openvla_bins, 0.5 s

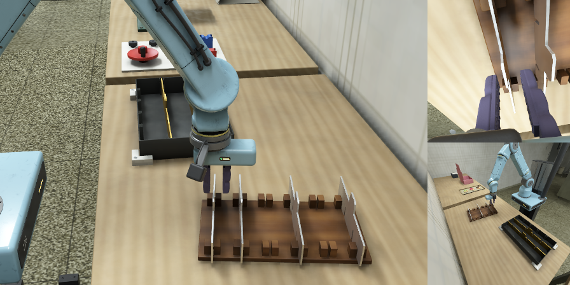R -6 77 953, -1 87 50, 100 1 -1, 22. Base. Camera 635, 1 -87 -49

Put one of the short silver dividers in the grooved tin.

132 152 143 127 129 128 78 128 128 128
